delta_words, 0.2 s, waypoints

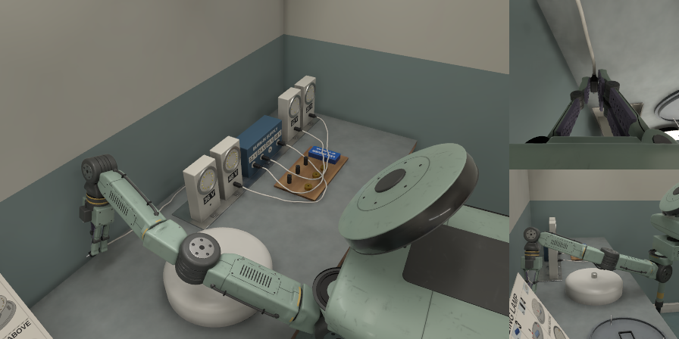R -485 870 825, -22 95 -21, 70 0 -71, 13. Base. Camera 976, -2 60 80, 100 4 0

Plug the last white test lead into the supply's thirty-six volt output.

R left 2 up 81 near 48 tipnear 4 cw 9 tipleft 4 close 13 B500500500
